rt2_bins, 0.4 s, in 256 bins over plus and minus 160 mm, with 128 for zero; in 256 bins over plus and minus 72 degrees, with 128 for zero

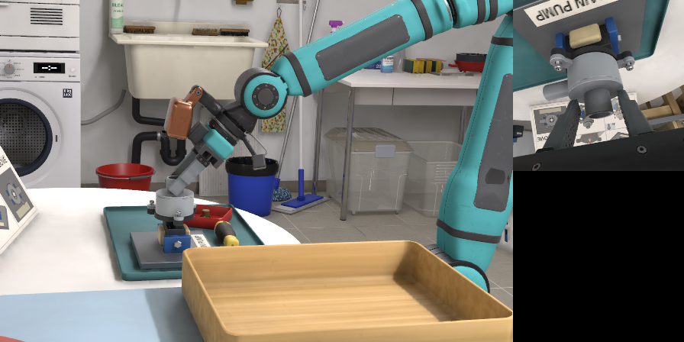R 598 -41 849, 66 -5 -75, 8 100 0, 49. Camera 874 1430 1217, -27 -94 -22, -96 27 5

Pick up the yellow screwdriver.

0 115 128 141 128 128 131 141
